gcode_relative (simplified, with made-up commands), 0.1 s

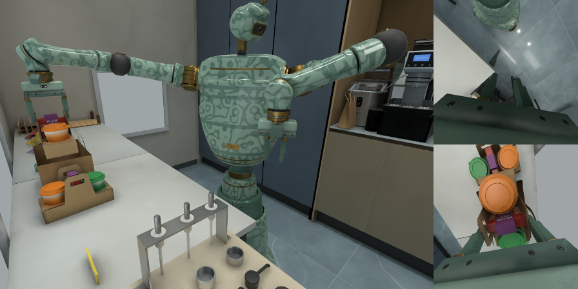R 522 -568 296, -2 0 -100, 88 -48 -1, 85. L 357 199 197, 0 0 -100, -10 99 0, 35. Base. Camera 1033 260 456, -89 -34 -32, -36 93 1

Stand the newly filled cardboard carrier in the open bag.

T1 G91 G1 X-5.4 Y-11.1 Z-1.7 A0.0 B0.0 C0.0 S82.6
